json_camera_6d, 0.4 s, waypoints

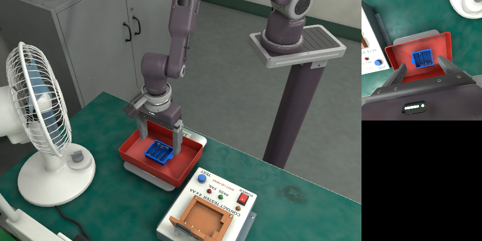R -57 58 859, 0 70 72, -86 -37 36, 98. Camera 741, 0 -70 -72
{"arm": {"position": [-0.057, 0.058, 0.859], "rotation": [-0.514, 0.614, -0.599, -0.858, -0.370, 0.357], "gripper": 0.098}}

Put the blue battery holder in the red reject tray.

{"arm": {"position": [-0.041, -0.010, 0.826], "rotation": [-0.522, 0.612, -0.595, -0.853, -0.374, 0.363], "gripper": 0.098}}
